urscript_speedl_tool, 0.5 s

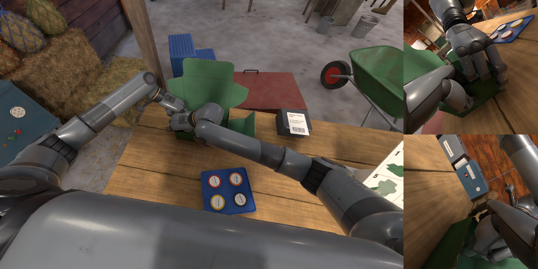R -99 576 379, -13 92 38, -99 -15 3, 48, tips 17 2 124, 28 91 125, 6 43 75, -13 41 67. L -101 583 436, 14 99 -1, -97 14 18, 5, tips 17 -35 123, 24 -56 124, 6 -57 123, -14 -44 57. Base. Head 9 59. Camera 635, 0 85 52, 100 0 0

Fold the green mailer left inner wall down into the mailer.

speedl(in_tool([0.000, 0.000, 0.000, -0.01, 0.00, 0.01]), a=5) # right
rq_move(127) # right
set_thumb([0.000, 0.000, 0.000]) # right
set_index([0.000, 0.000, 0.000]) # right
set_middle([0.000, -0.001, -0.003]) # right
set_ring([0.000, 0.000, 0.000]) # right
speedl(in_tool([0.000, -0.001, 0.000, 0.08, -0.01, 0.00]), a=5) # left
rq_move(254) # left
set_thumb([-0.002, 0.007, 0.001]) # left
set_index([0.000, -0.003, 0.000]) # left
set_middle([0.000, -0.005, 0.002]) # left
set_ring([0.000, 0.000, 0.000]) # left
set_base([0.000, 0.000, 0.000])
set_head([0.00, 0.00])
